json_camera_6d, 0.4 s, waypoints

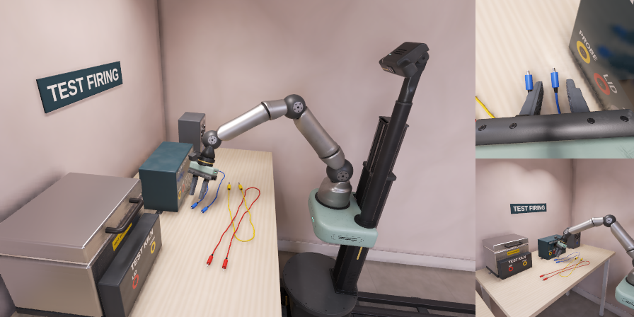R -163 141 1071, -28 96 3, -87 -26 42, 35. Base. Camera 658, 6 -90 -44
{"arm": {"position": [-0.163, 0.141, 1.071], "rotation": [-0.412, -0.093, -0.906, -0.869, -0.261, 0.422], "gripper": 0.035}, "base": [0.000, 0.000, 0.000]}

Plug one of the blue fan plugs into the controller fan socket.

{"arm": {"position": [-0.171, 0.181, 1.079], "rotation": [-0.405, -0.091, -0.910, -0.873, -0.257, 0.415], "gripper": 0.035}, "base": [0.000, 0.000, 0.000]}
